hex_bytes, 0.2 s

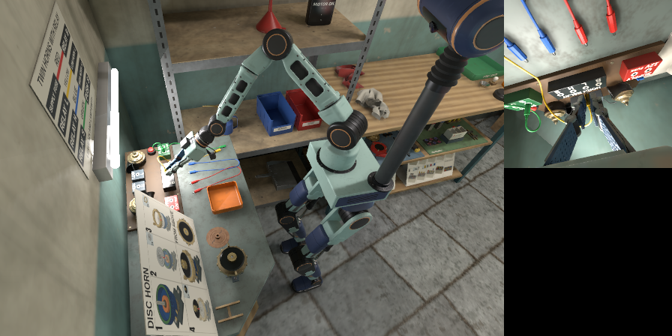R -297 930 770, -70 68 -22, 28 -2 -96, 11. Base. Camera 1017, 3 76 65, 100 -4 0

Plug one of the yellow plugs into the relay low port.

8287FF827800800800FFF800800800
